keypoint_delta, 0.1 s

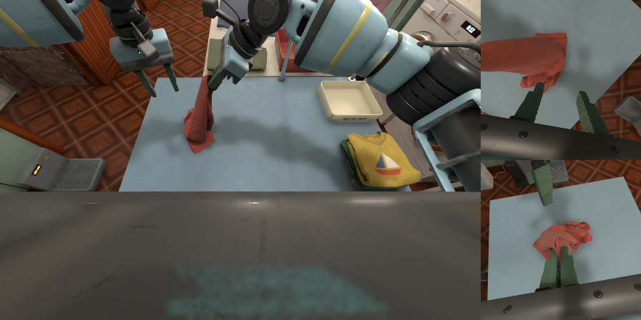R -74 291 385, -62 78 8, 0 -10 99, 3. L -206 298 368, 1 100 0, -93 1 -36, 50. Base. Head 0 63. Camera 1317, 0 89 45, 100 0 0

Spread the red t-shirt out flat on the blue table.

R504480491510506521510505512 L486492501508501488501500502 B500500500
